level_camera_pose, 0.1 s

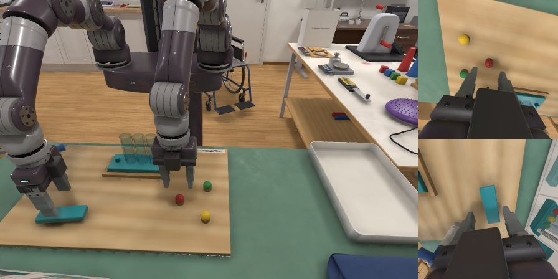R -357 438 373, 0 100 1, 9 1 -100, 65. L -75 429 420, 0 100 1, -100 0 5, 49. Base. Camera 1355, 0 58 81, 100 0 0
R411610343500600501509501400065 L481607355500600501400500505049 B500500500

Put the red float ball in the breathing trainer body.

L481609355
